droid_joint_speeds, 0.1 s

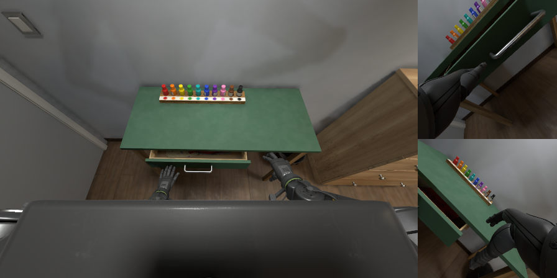R joints -24 73 -43 137 -36 -51 92, 295 -240 902, 26 3 -97, 96 13 26, 79, tips 12 -6 105, 20 85 106, 5 85 106, -8 34 55, -18 33 50. L joints -5 42 -67 92 -48 -47 105, 277 191 693, 15 0 -99, -99 1 -15, 23, tips 47 -87 63, 22 -119 84, 5 -127 85, -15 -122 82, -34 -103 72. Torso joints 842. Base. Head 0 62. Camera 113 -1 1493, 47 0 -88, 0 -100 0

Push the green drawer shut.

[0.00, 0.00, 0.00, 0.00, 0.00, 0.00, 0.00, 0.03, 0.000, 0.000, 0.000, 0.000, 0.000, 0.000, 0.000, 0.000, 0.000, 0.000, 0.000, 0.000, 0.000, 0.000, 0.000, 0.23, -0.11, 0.06, -0.18, 0.26, 0.15, -0.21, 0.68, 0.000, 0.000, 0.000, 0.000, 0.000, 0.000, 0.005, -0.009, -0.010, 0.000, 0.000, 0.000, 0.000, 0.000, 0.000, 0.000, 0.000, 0.000, 0.00, 0.00, 0.00]
